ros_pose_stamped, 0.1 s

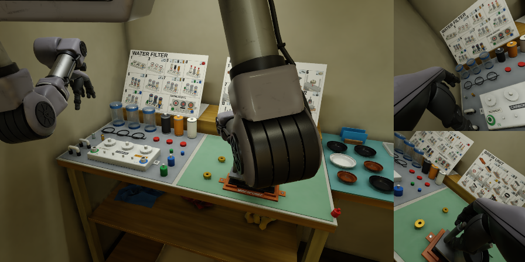R 274 -324 117, 7 7 -100, 99 -13 6, 25, tips 15 27 125, 22 67 125, 5 67 125, -11 40 66, -27 38 59. L 436 224 236, 0 0 -100, -100 0 0, 96, tips 15 12 123, 26 -105 124, 5 -106 125, -16 -106 122, -40 -102 103. Base. Camera -415 -207 569, 88 2 -47, 3 -100 1
right_pose: {position: {x: 0.2742, y: -0.3242, z: 0.1166}, orientation: {x: -0.749, y: -0.661, z: -0.049, w: 0.001}}
right_gripper: {position: 0.0253}
right_thumb: {thumb_x: 0.0149, thumb_y: 0.0267, thumb_z: 0.1247}
right_index: {index_x: 0.0223, index_y: 0.0672, index_z: 0.1254}
right_middle: {middle_x: 0.0050, middle_y: 0.0667, middle_z: 0.1252}
right_ring: {ring_x: -0.0113, ring_y: 0.0402, ring_z: 0.0656}
right_little: {little_x: -0.0271, little_y: 0.0379, little_z: 0.0592}
left_pose: {position: {x: 0.4363, y: 0.2238, z: 0.2357}, orientation: {x: -0.707, y: 0.707, z: 0.000, w: 0.000}}
left_gripper: {position: 0.0960}
left_thumb: {thumb_x: 0.0151, thumb_y: 0.0120, thumb_z: 0.1231}
left_index: {index_x: 0.0259, index_y: -0.1054, index_z: 0.1244}
left_middle: {middle_x: 0.0050, middle_y: -0.1062, middle_z: 0.1253}
left_ring: {ring_x: -0.0161, ring_y: -0.1063, ring_z: 0.1217}
left_little: {little_x: -0.0397, little_y: -0.1020, little_z: 0.1032}
base: {forward: 0.0000, left: 0.0000, turn_left: 0.000}

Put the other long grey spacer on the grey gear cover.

right_pose: {position: {x: 0.2750, y: -0.3248, z: 0.1516}, orientation: {x: -0.749, y: -0.661, z: -0.049, w: 0.001}}
right_thumb: {thumb_x: 0.0146, thumb_y: 0.0263, thumb_z: 0.1241}
right_index: {index_x: 0.0227, index_y: 0.0678, index_z: 0.1252}
right_middle: {middle_x: 0.0050, middle_y: 0.0667, middle_z: 0.1248}
right_ring: {ring_x: -0.0115, ring_y: 0.0402, ring_z: 0.0658}
right_little: {little_x: -0.0273, little_y: 0.0378, little_z: 0.0586}
left_pose: {position: {x: 0.4362, y: 0.2238, z: 0.2355}, orientation: {x: -0.707, y: 0.707, z: 0.000, w: 0.000}}
base: {forward: 0.0000, left: -0.0002, turn_left: 0.000}
